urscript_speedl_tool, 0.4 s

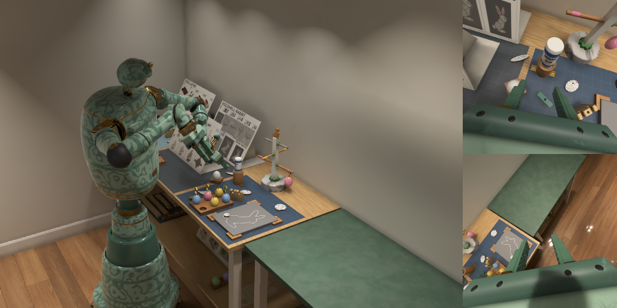R -90 900 1870, 59 80 -15, -25 1 -97, 46. L -46 1235 2461, 50 78 38, 59 1 -81, 54. Base. Camera 1368, 0 43 90, 100 0 0

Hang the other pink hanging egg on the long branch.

speedl(in_tool([0.000, 0.000, 0.000, 0.00, 0.00, 0.00]), a=5) # right
rq_move(149) # right
speedl(in_tool([-0.059, 0.042, -0.075, -0.03, -0.11, 0.01]), a=5) # left
rq_move(142) # left
set_base([0.001, -0.001, 0.000])
